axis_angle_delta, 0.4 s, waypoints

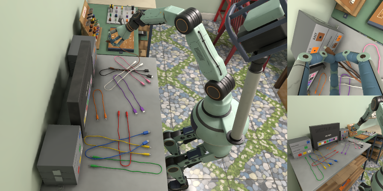R 544 -406 165, 68 -3 -73, -73 4 -68, 1, tips 0 -8 131, 8 2 134, -8 2 134. Base. Camera 481 932 1123, -9 -68 -73, -100 4 9

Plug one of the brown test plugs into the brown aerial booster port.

position: 3.5 0.4 -2.4; rotation: 0.06 0.04 1.00 4.1; gripper: 0.0; thumb: 0.0 0.5 -0.3; index: -1.4 -0.6 -1.0; middle: 1.4 -0.5 -1.0
base: 0.0 0.0 0.0
